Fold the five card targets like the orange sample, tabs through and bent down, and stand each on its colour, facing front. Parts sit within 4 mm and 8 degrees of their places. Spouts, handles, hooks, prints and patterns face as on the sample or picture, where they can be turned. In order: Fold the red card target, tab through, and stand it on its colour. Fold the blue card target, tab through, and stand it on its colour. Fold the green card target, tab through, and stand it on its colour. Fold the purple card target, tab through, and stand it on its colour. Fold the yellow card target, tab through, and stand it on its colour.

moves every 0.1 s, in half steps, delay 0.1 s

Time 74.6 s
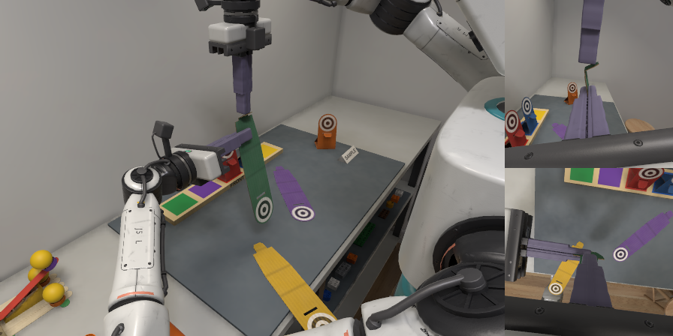C532 R493566410500600500564500577000e565515416 L495578410564500577574474438000e470591287

R516516488
R509524491
R505524496
R504522498e504500505
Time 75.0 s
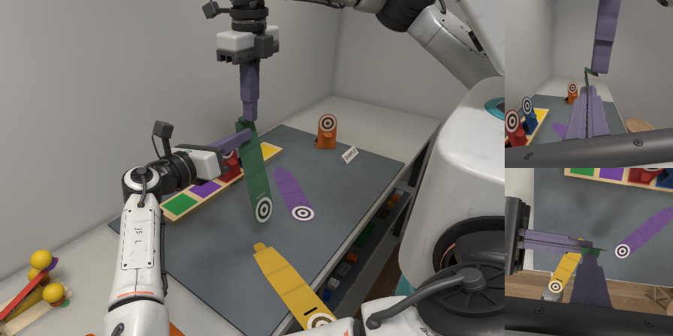C532 R496569407500600500564500577000e569515420 L494578410564500577574474438000e470591287

R502512499
R502502499
R506494495
R511486490501500502540 L500500500499500498500
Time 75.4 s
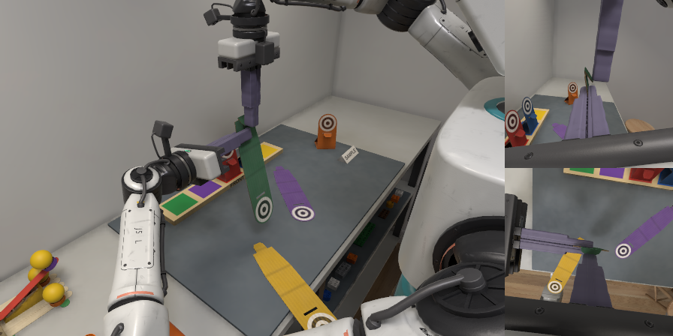C532 R497571407500600500564500577000e569515420 L494578410564500577574474438000e470591287

R513472489504500503540 L502500499489500487500
R511460490506500508540 L502500499479500475500
R496452502512500516540 L500500500468500462500
R481446516520500524540 L500500500460500448500
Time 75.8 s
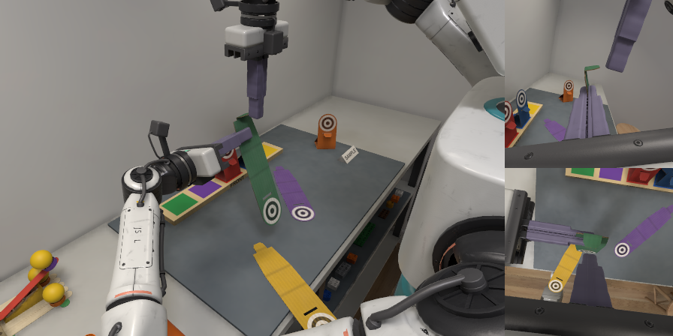C532 R499564405496600504564500577004e573511420 L494578410564500577570458442000e470590287

R473444522521500525540 L498500501453500438500
R469444524522500527540 L500500500446500433500
R468446526522500527540 L500500500442500430500
R470444525522500527533 L500500500442500430500
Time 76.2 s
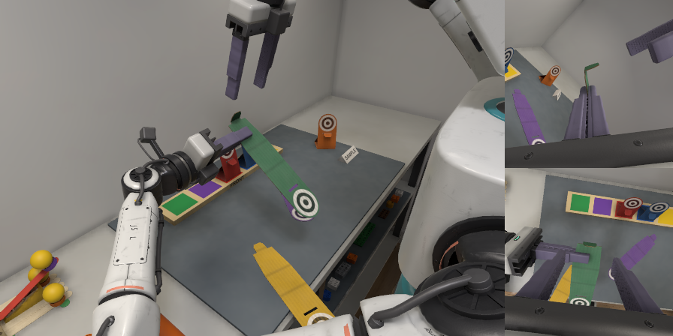C532 R493552410476595520564500577086e578504418 L494578410564500577538413468000e468586286

R468442526523500529500 L500500500444500429500e488470497
R468440526524500531500 L500500500444500429500
R469442524523500529500 L500500500444500429500
R473448522521500525500 L500500500442502430500
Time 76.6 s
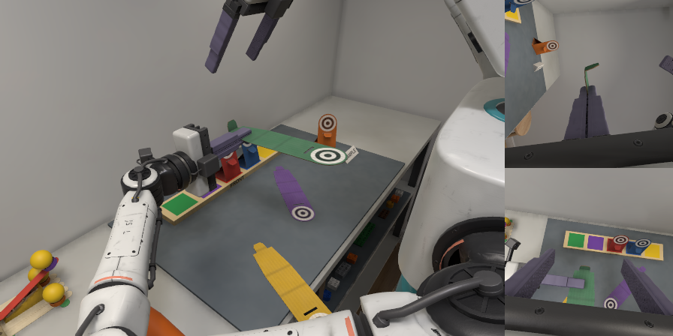C532 R486539416457583536564500577108e584500416 L494578410564500577487402511000e466580284

R479460517516500519500 L500500500442502430500
R487474511510500511500 L498500501444500429500
R494488505504500505500 L500500500444500429500
L500500500442500430500
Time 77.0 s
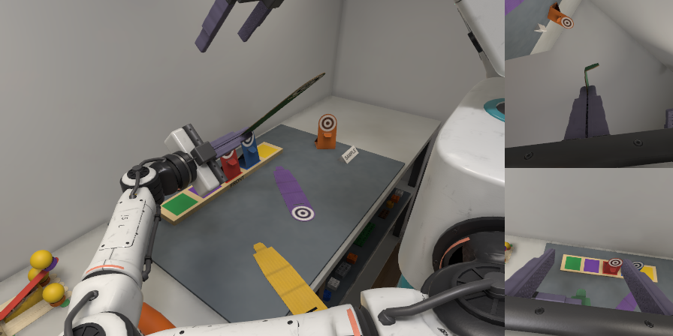C532 R482531419447573544564500577108e586497415 L494578410564500577441435549000e464574284

L500500500442500430500
L500500500444500429500
L500500500449502436500
L500500500456502446500
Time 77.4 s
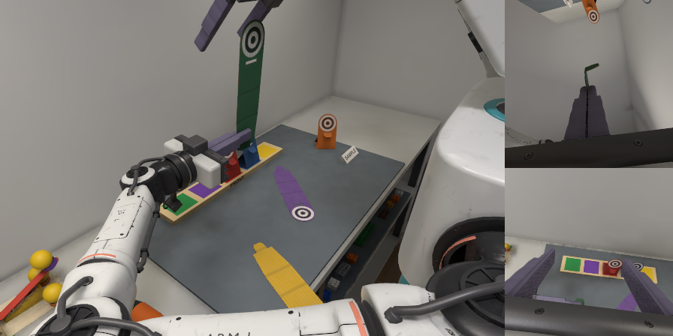C532 R482531419447572544564500577108e586497415 L494578410564500577423499564000e463569284

L500500500464500457500
L500500500474500468500e497478504
L500500500487500482500
hold
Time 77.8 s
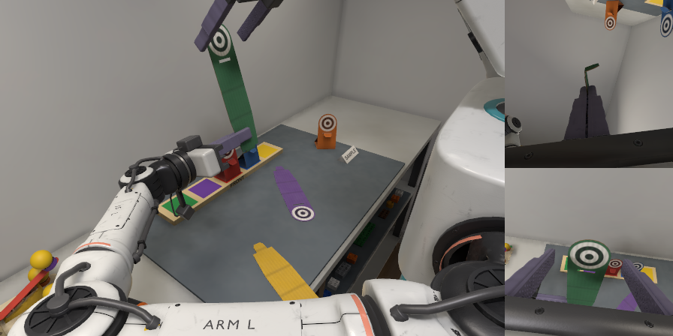C532 R482531419447573544564500577108e586497415 L494578410564500577428536560000e462564285

hold
hold
R495504504501500502474
R490510507
R486518511501500502500e496502502
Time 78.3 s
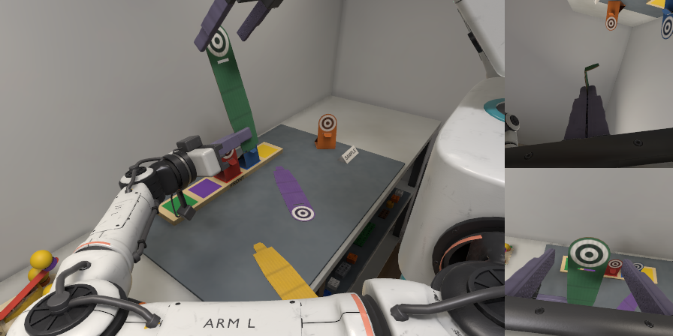C532 R481532419447572544564500577108e586497415 L494578410564500577429537559000e462564285

R484520512504500503500
R486516511
R488512508
hold
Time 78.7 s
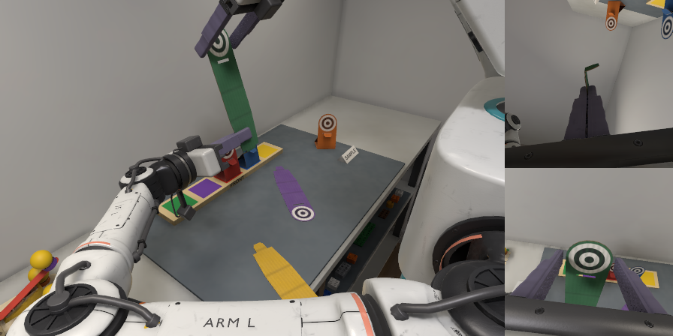C532 R478536422446571546564499577082e585498416 L494578410564500577429537559000e462564285

R498502501
R500500500500500500479
hold
hold
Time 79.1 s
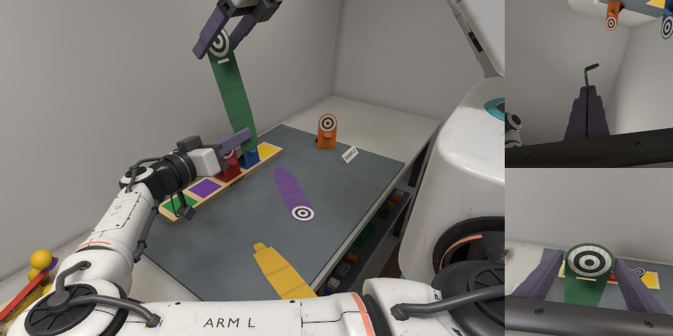C532 R477536422446571546564499577082e584499416 L494578410564500577429537559000e462564285

hold
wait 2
R502500499500500500493 L500500500501500502500
R508498494 L500500500511500513500
R516494488500500500504 L500500500523500529500
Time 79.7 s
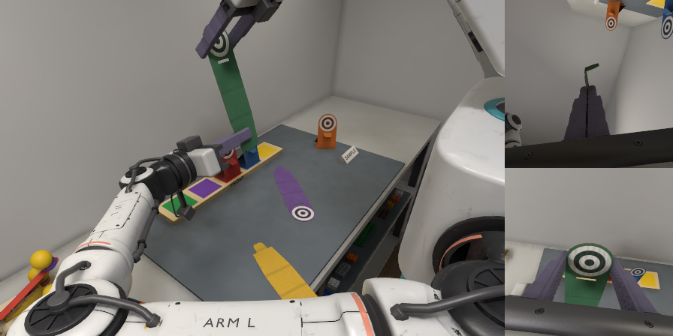C532 R478536422446571546564499577067e585499416 L494578410564500577428537559000e462564285

R524492482 L500498500534500543500
R531494476 L500498500545500556500
R535500472 L500500500554500567500
R540506468500500500500 L500500500560500573500
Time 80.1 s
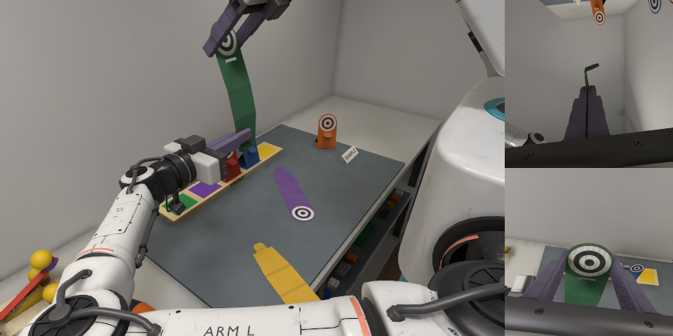C532 R483535419446570546564500577067e588497416 L494578410564500577423497564000e463567285

R540514468 L502498499561500577500
R537520471 L502498499561500577500
R534528473 L501500502563500576500
R531532476 L501500502564500578500
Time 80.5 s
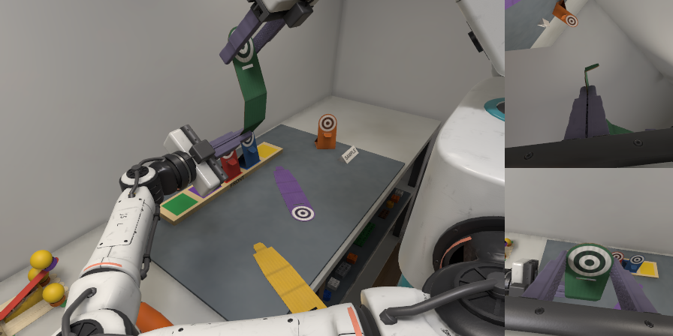C532 R491537412445570546564500577067e594495416 L494578410564500577445430546000e464574284

R525536479e514496502 L500498500564500578500
R521540483e510498502 L502498499561500577500
R514542489e504502505 L502500499563500576500
R510544493e498504505 L502500499564500578500
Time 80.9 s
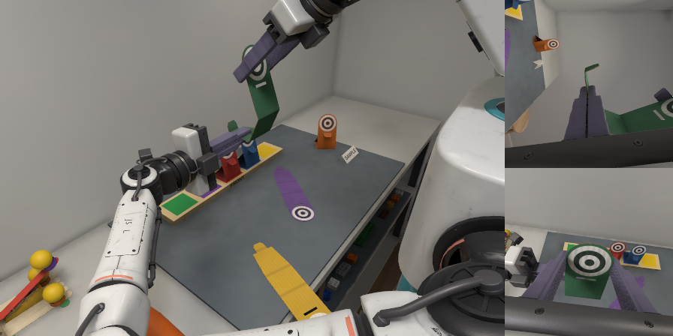C532 R497545407445570546564500577067e597494417 L494578410564501577498400503000e466580285

R503544496e496506506 L500500500564500578500
R498540501498500501500e492506506 L500500500563500576500
R494538505 L500500500563500576500
R492534506 L500500500561500575500
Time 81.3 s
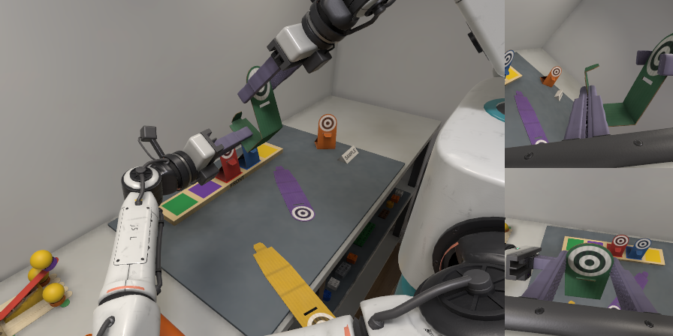C532 R498554406446571545564500577067e596495418 L495578410564500577552426457000e468587286

R488528508 L500500500557500568500
R488522508500498500500 L500500500551500560500e510518506
R490514507 L500500500540500547500
R494510505 L500500500530500534500
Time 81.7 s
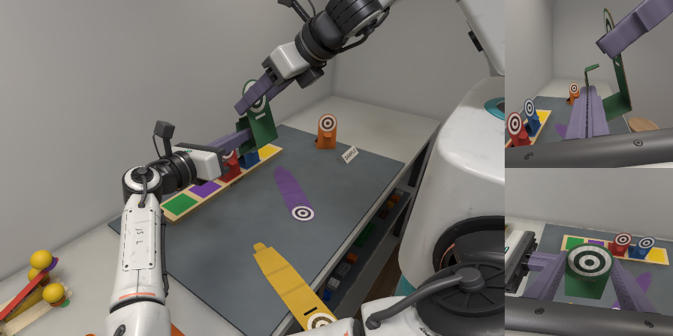C532 R496561408445570545564500577067e593497419 L494578410564501577576485437000e471591287

L500500500516502519500
R498502501
hold
L502500499502500499500
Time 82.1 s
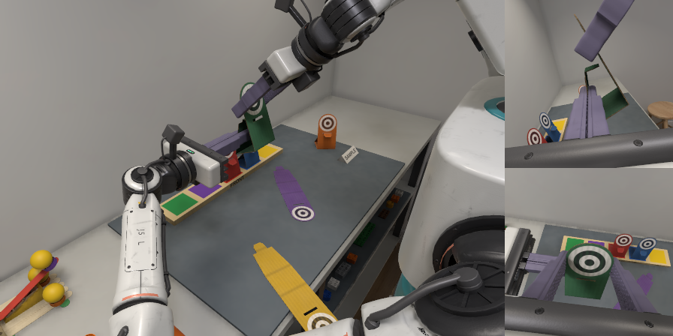C532 R495562409445570545564500577067e592498420 L494578410564501577577506436000e472593288

hold
hold
L500498500504502505500
R498504501 L500498500508502507500
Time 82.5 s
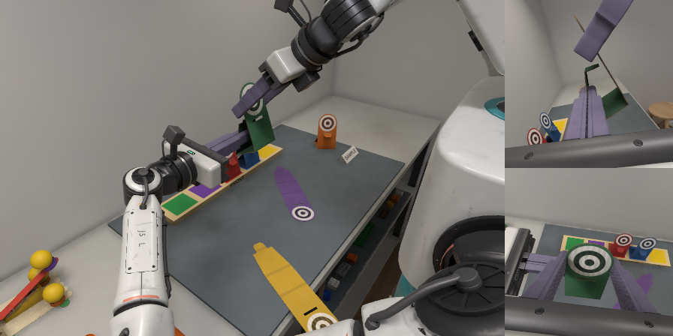C532 R495562409445570545564500577067e592498420 L494578410563500577577507437000e472593287

R498506501 L500500500510500511500
R498506501 L500500500511500513500
R496506502 L500500500514502515500
R495506503 L500500500518502518500
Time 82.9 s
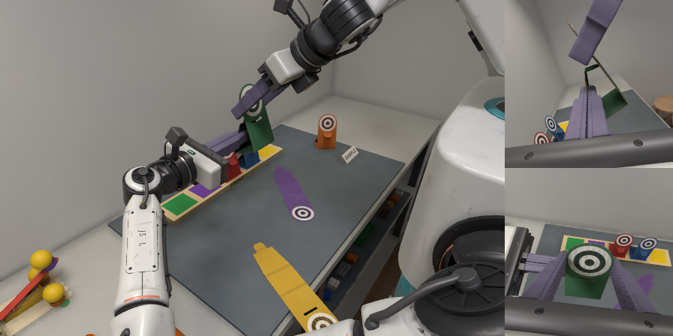C532 R495563409445570545564500577067e592498420 L494578410563501577576517437000e472593288

R495506503 L500500500519500522500
R495504503 L502500499521500525500
R495504504 L502500499521502525500
R493504503 L500500500519502522500
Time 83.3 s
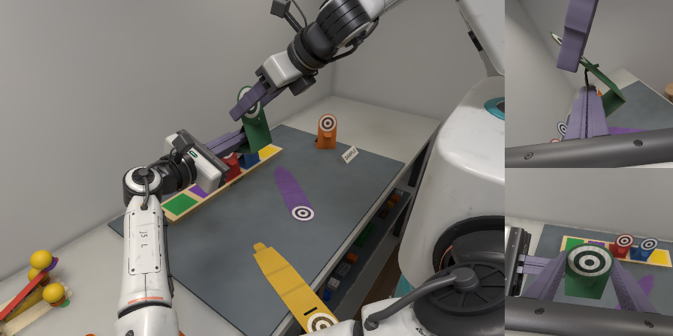C532 R493564410445570545564500577067e591499420 L494578410563501577571538441000e473595288

R495506503 L500500500514500515500
R498506501 L500500500509500509500
R500504500 L502498499504502505500
R500504500 L500500500504502503500
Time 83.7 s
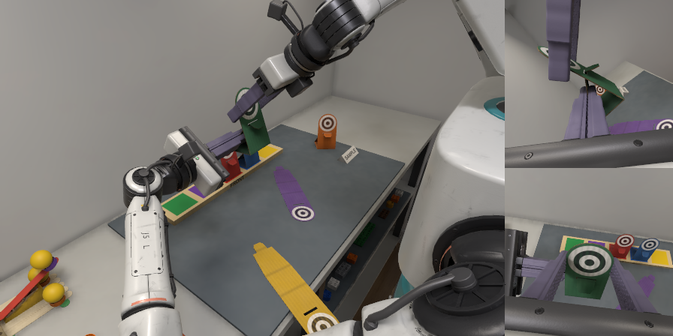C532 R492565411445570545564500577067e590499421 L494578410563500577566553446000e474596289

L500498500
hold
hold
hold
hold
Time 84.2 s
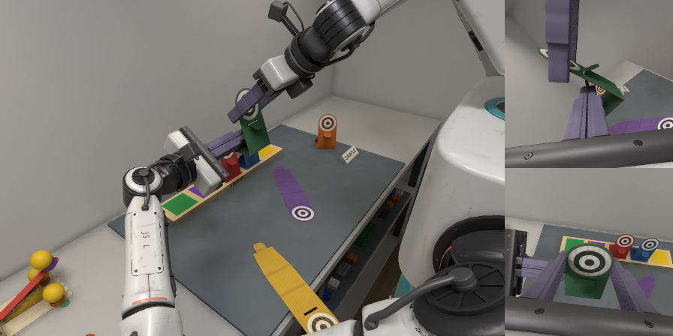C532 R492566411445570545564500577067e590499421 L494578410564501577565554446000e474596289

hold
L502496499
hold
hold
hold
L500498500502502499511
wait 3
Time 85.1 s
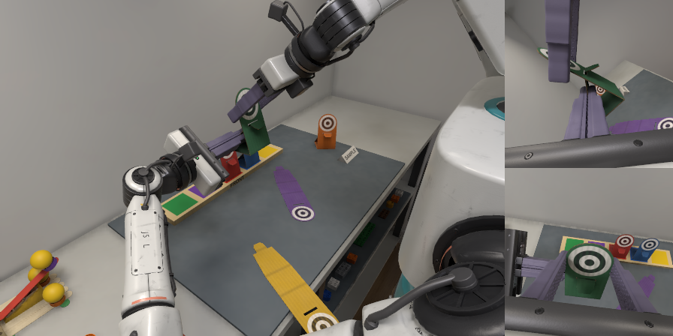C532 R492566411445570546564500577067e590499420 L494578410564501577565554446000e474596289

hold
hold
L497502495
L489500486
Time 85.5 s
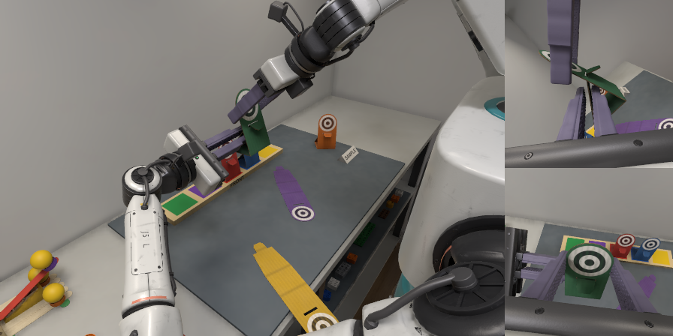C532 R492566411445571545563500577067e590500421 L494577410564500577564554446011e474596289

L477500471497500499500
L464500453495500494500
L461498448488500484515
L467498454476500469500
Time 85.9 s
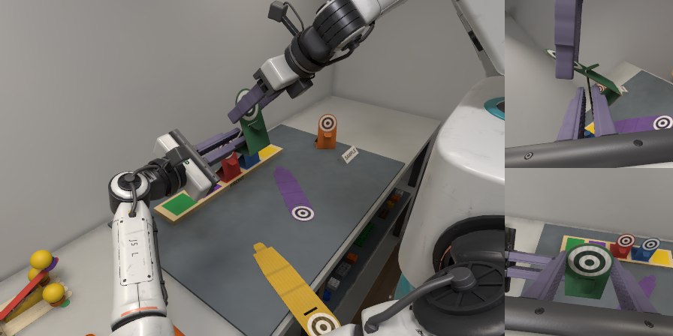C532 R492566411445571545563500577067e590500421 L489577404564500577566552445011e473596284

L475496461468500460500
R500500500 L479496466462502454500
L480494467460502448500
L479494466456502446500e489472468
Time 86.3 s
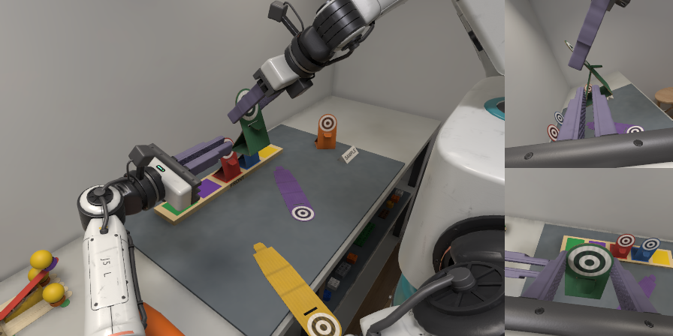C532 R492566410445571545563500577067e590500421 L483577395564500577576518437011e471593277

R496504502 L479494466456500446500
R488510503 L480494467457500447500
R475526508503500501500 L480494467457502447500
R459544515504500503500 L480494467456502446500
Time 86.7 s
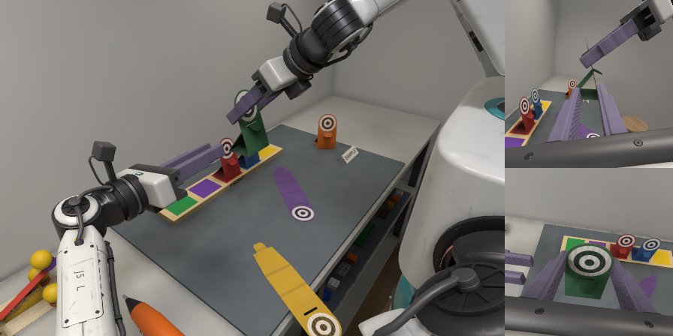C532 R491567411445571545563500577067e589500421 L479575387564500577572466440026e469587270

R443558521e451526495 L479496466456500446500
R434568525502500504500 L478496468457500447500
R428574526504500505500 L480494467460502448500
R423582528505500506500 L481494469461502450500
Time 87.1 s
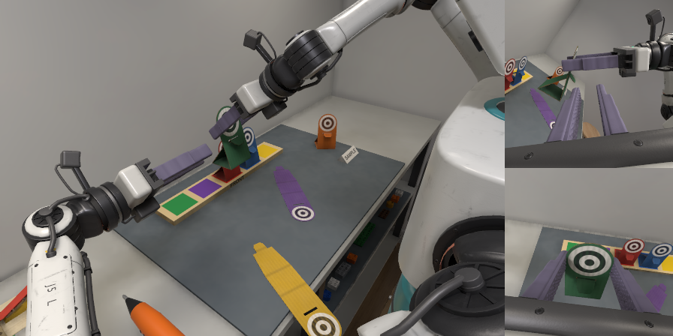C532 R480579415444569546564500577067e578506420 L474574380564500577549423459026e468582264

R421582529 L481494469459500451500
R423578528503498505500 L483496468458500449500
R427576528503498505500e446566484 L484496472466502457500
R430576529503500505500e449572482 L489498481477502471500
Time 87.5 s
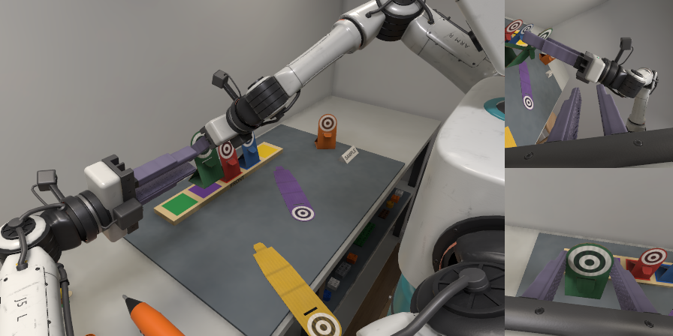C532 R463597422442566548564499577067e563521419 L470573373564500577514402488026e468577259

R435572531e458588496 L494498492488500484500
R444566536e469586500
R455558535
R462548527
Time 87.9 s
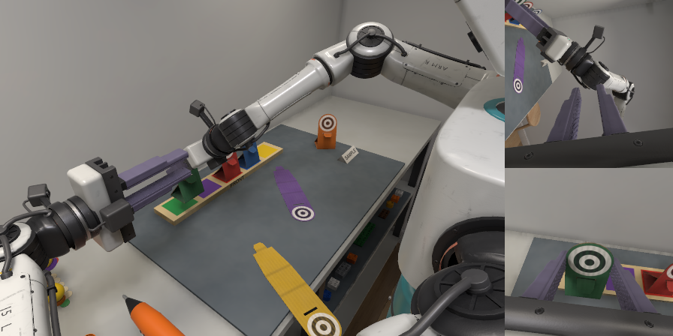C532 R449613429441564549564500577067e554538416 L468572371564499577499400499026e468576258

R470534521e487548491
R483522515501500502500e493540499
R492512511e498522501
Re502512504
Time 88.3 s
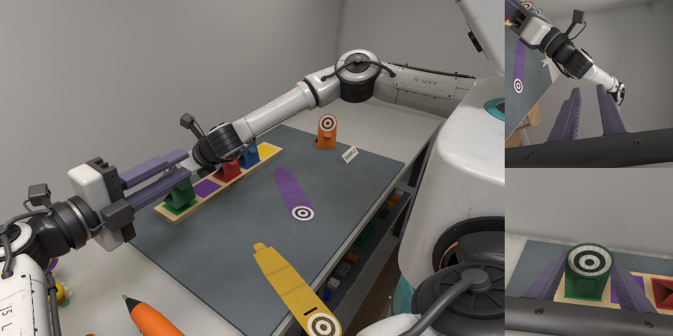C532 R442621434441564549564500577067e550549414 L468572371564499577500400499026e468576258

L499500498
hold
hold
R500500500
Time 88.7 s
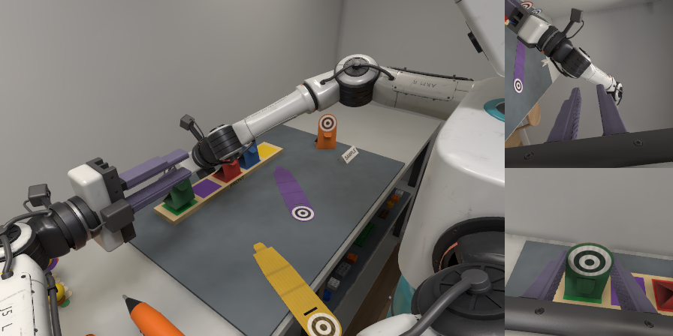C532 R442622434441564549564500577067e551551415 L468572370564499577500400499026e468576258

hold
L500502500
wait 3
R500506500
R502514499
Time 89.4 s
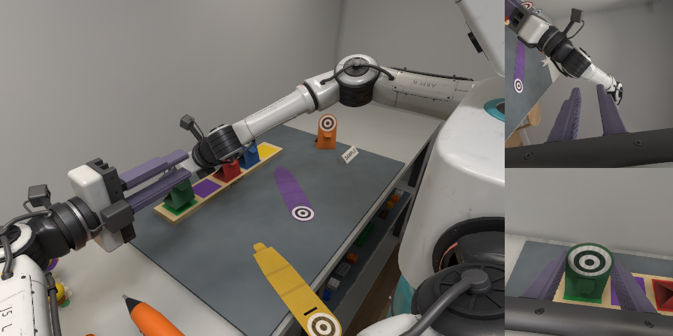C532 R442622434441564549564500577067e551551415 L468573370564499577500400499026e468576258

R503518501503500501500
R501518502
R500512500
R500506500
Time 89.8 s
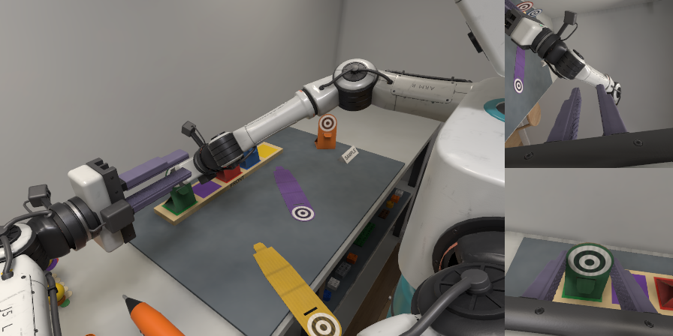C532 R442625435440563550564499577067e550553414 L468573370564499577500400499026e468576258

hold
R500502500500500500517
hold
hold
hold
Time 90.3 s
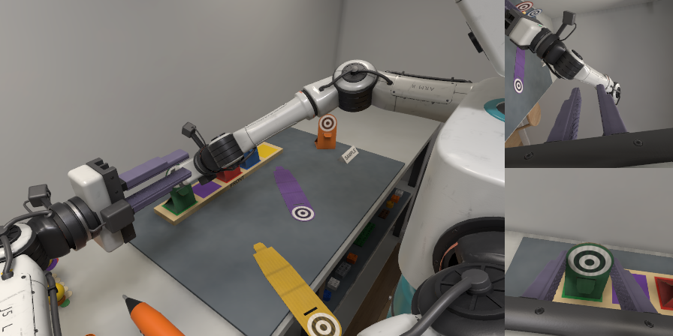C532 R442626435440563550564499577068e550553414 L468573370564499577500400499026e468576258

hold
hold
R505492496
R509482491
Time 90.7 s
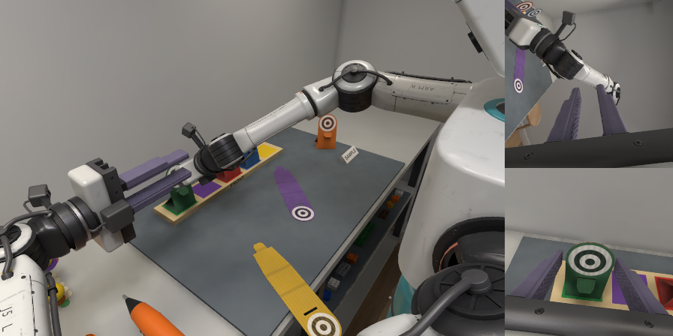C532 R443626434440563550564499577084e550553414 L468573370564499577500400499026e468576258

R518466487
R526454481
R539448479496500497500e524442522
R550450485494504496500
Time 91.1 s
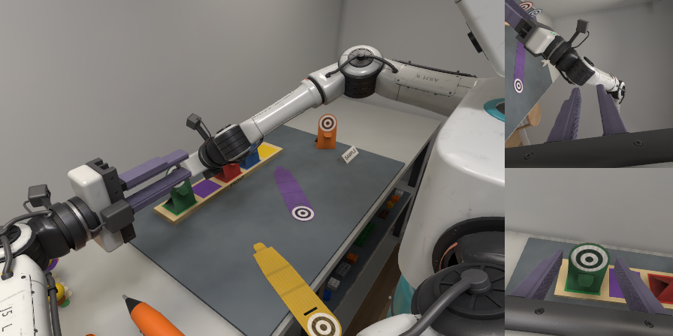C532 R447618431440563550564500577084e553547417 L468573370564499577500400499026e468576258

R564466498486508494500
R578488514477514489500
R592512535471518485500
R604528545465522483500e566488559
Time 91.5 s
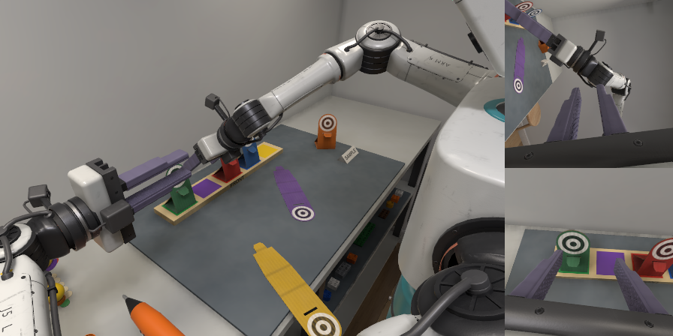C532 R462612431448572545569505572084e561536425 L468573370564499577500400499026e468576258

R606534549464522480500
R602534546464522480500
R605536547465526479500
R609534552467528478500
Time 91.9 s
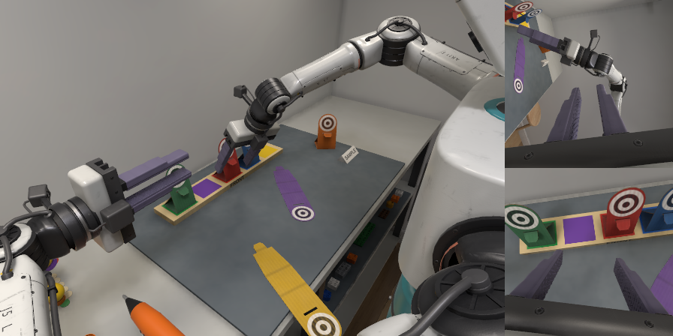C532 R485619441465588531582513556084e576536437 L468573370564499577500400499026e468576258

R611532551468528475500
R610534549470528474500
R605536547473528475500
R597536544474526477500
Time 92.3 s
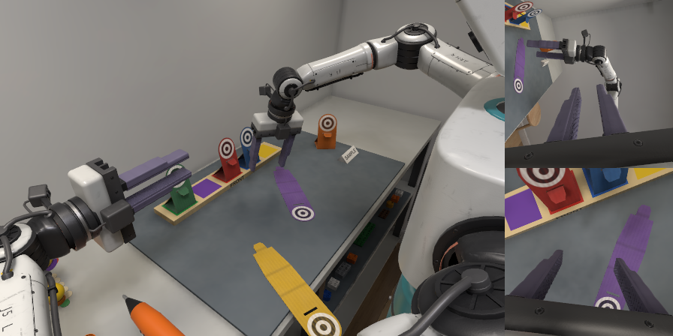C532 R510626452486598514593508535084e590540445 L468573370564499577500400499026e468576258

R578538533480520481500e523520511
R555536522487514486500e512512506
R530530512491508491500e501512502
R512522506e498512501
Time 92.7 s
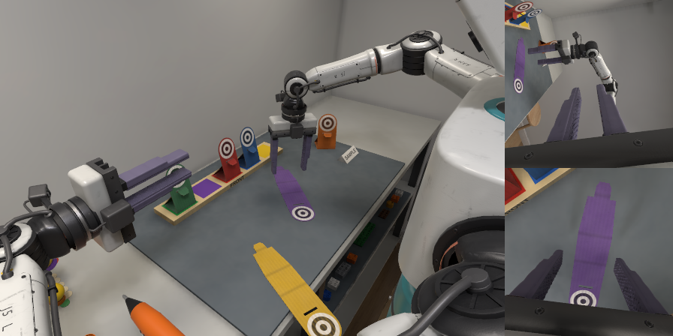C532 R525634458499600500598501521084e597544448 L468573370564499577500400499026e468576258

R503512501
R500504500
hold
hold
R500514500
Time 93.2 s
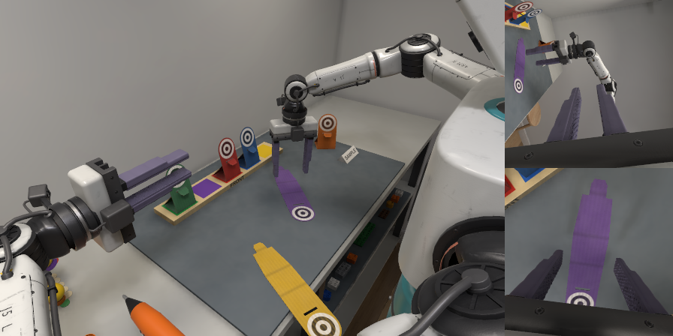C532 R526636459500600500598500520084e597546448 L468573370564499577500400499026e468576258

R500530500
R498548501
R498556501
R500546500
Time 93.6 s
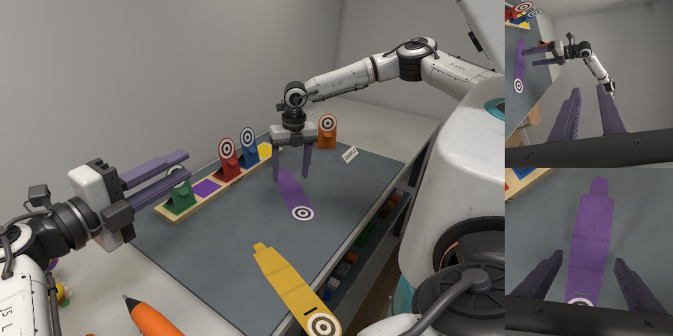C532 R526643459500600500598500520084e595549448 L468573370564499577500400499026e468576258

R500530500
R498518501
R500510500502502499479
R500508500
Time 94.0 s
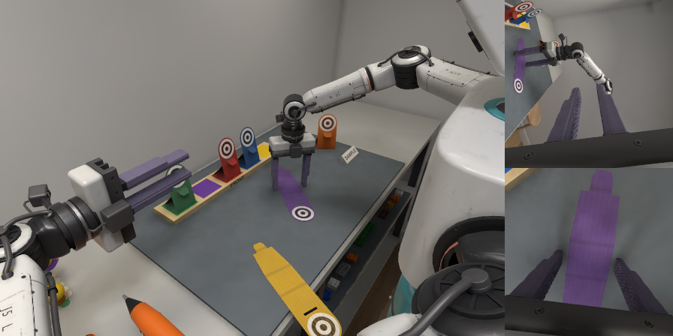C532 R526650459500600500598500520084e594553448 L468573370564499577500400499026e468576258

R501508502500500500500
hold
hold
hold
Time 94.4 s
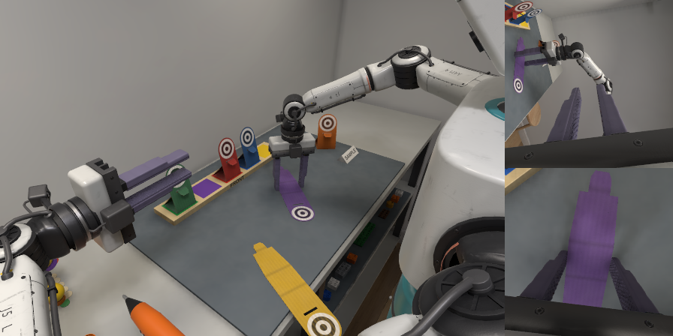C532 R525650459500600500598500520069e594553448 L468573370564499577500400499026e468576258

R502506499
R502498499500500500493
R504484498
R500462496500498500500
R497446488500496500500
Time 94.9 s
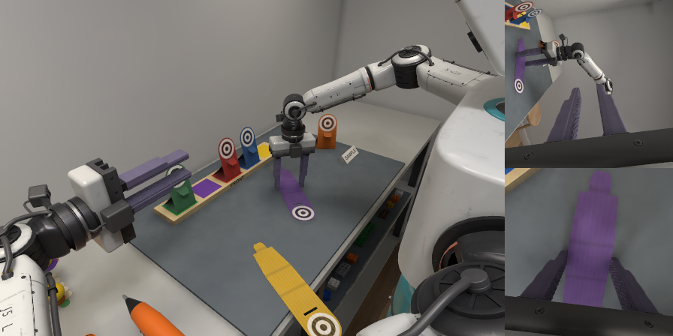C532 R526649459500600500598500520069e594552448 L468573371564499577500400499026e468576258

R491438473499492498500
R486432458499486498500
R479428439500480500500
R476426423500476500500e485456487
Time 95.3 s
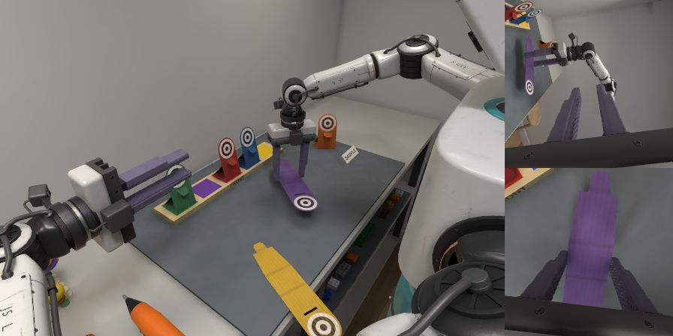C532 R524635453500600500596500526069e595546448 L468573370564499577500400499026e468576258

R475428416499474498500e476454483
R474432417499474498500
R473430415497472499500
R473428411498470501500 L502502504498500501496
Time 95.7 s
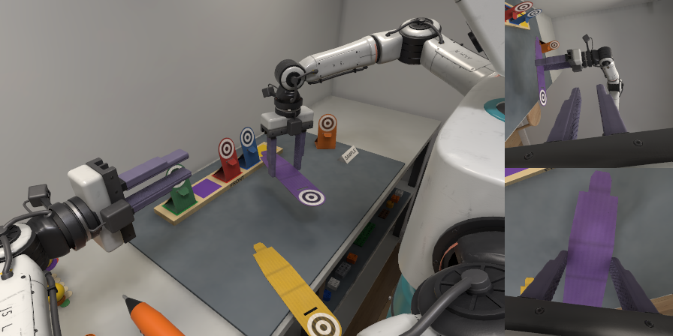C532 R518619436500600501590499544069e591536444 L468573370564499577500400499026e468576258

R474428413500472500500 L509504514
R474432417499474498500 L517506532
R474430417497474499500 L530512557e492506530
R474426417498474501500 L539518577
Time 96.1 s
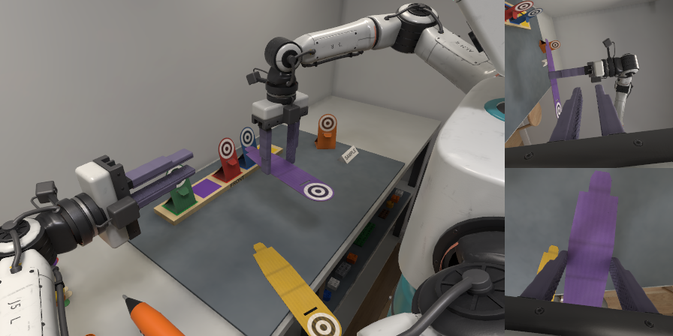C532 R512604417500600501578499563069e583529439 L470573374564500577500400500022e468577260

R478426431500478500500 L544518583
R484428448500482500500 L544516579498498501500
R491436467498488501500 L543510570
R495444480498494501500 L540506561
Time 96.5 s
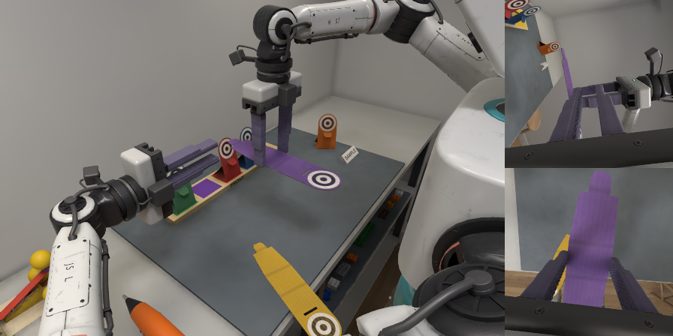C532 R507587402500600501566499575069e576522431 L479577391564500576500400500022e466580271

R497458493 L532504544
R499476498 L519502526
R500490500 L508500512
hold
